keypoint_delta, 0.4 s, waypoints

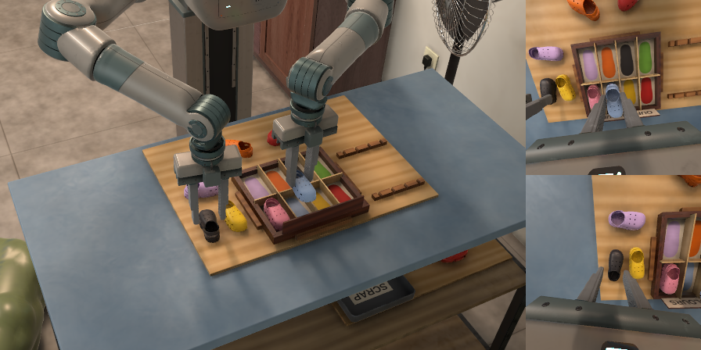R -75 1054 1022, 0 100 0, 96 0 28, 46. L 119 1013 1103, -1 100 1, 89 0 46, 33. Base. Camera 1118, 3 68 74, 100 -4 0

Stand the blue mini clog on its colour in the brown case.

R501500499500500502500500502 L498504492497500495504500500 B499501500
